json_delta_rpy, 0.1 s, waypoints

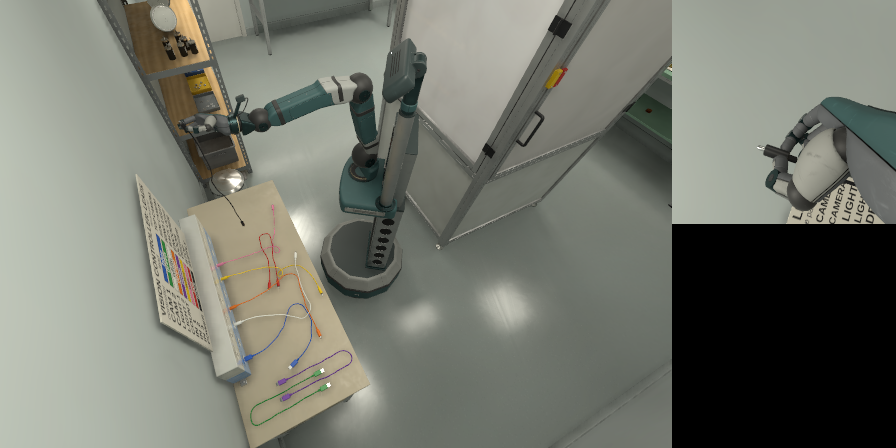R 584 366 670, 34 90 28, 94 -31 -16, 1, tips 19 36 106, 18 59 108, 7 45 63. Base. Camera 32 1003 1283, 8 -53 -84, -99 -16 1

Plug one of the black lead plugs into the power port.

{"arm": {"position": {"x": 47.1, "y": -35.9, "z": -2.5}, "rotation": {"roll": 0.2, "pitch": 0.1, "yaw": -2.2}, "grip": 0.00, "thumb": {"thumb_x": 0.3, "thumb_y": 4.9, "thumb_z": -2.1}, "index": {"index_x": 0.0, "index_y": -4.8, "index_z": -2.0}, "middle": {"middle_x": 0.0, "middle_y": 0.0, "middle_z": -0.1}}, "base": {"forward": -0.8, "left": 0.0, "turn_left": 0.0}}
